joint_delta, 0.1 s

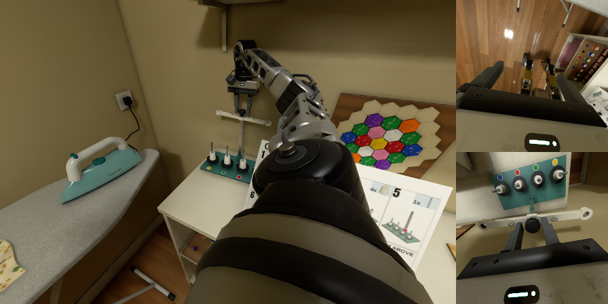R joints 58 86 -32 52 -109 108 -130, 292 -704 273, 0 0 -100, 100 3 0, 37. L joints 134 42 -114 121 121 -81 70, 340 146 310, 0 0 -100, 0 -100 0, 110. Torso joints 466. Base. Head -66 35. Camera 76 -80 536, 33 -74 -58, -91 -41 0

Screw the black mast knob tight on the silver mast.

R502501496501503499271500 B500500500 E501500
